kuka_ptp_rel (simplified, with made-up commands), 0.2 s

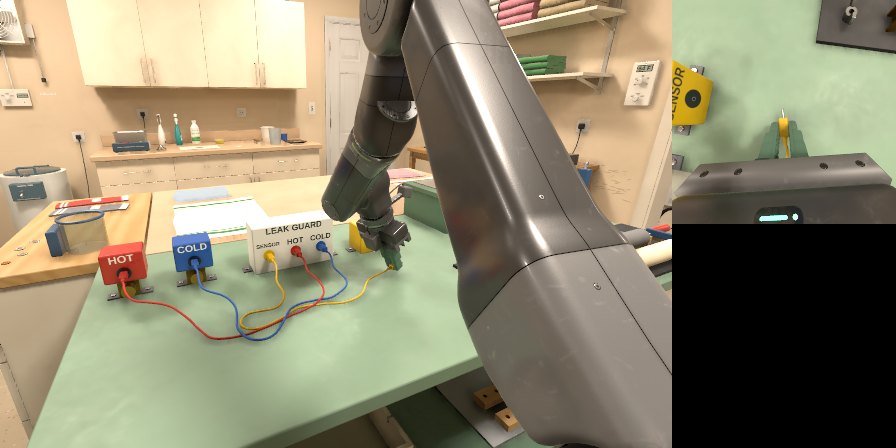R joints -7 52 78 -34 46 91, 685 -71 911, 20 -38 -91, -88 -48 0, 13. Torso joints 471. Camera -8 189 1260, 93 -17 -33, -18 -98 0

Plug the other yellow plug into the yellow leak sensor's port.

PTP_REL {A1 0.28, A2 -1.86, A3 1.66, A4 -0.34, A5 -2.77, A6 -5.65}
GRIP(0.0)
